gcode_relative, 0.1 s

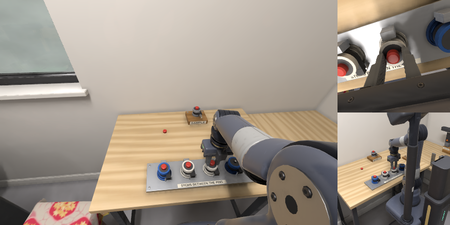R 330 -61 73, 0 0 -100, 0 -100 0, 30. Base. Camera 26 146 584, 78 -7 -62, -9 -100 0

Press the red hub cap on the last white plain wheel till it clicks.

G91 G1 X0.1 Y0.1 Z3.4 A0.0 B0.0 C0.0 S35.9
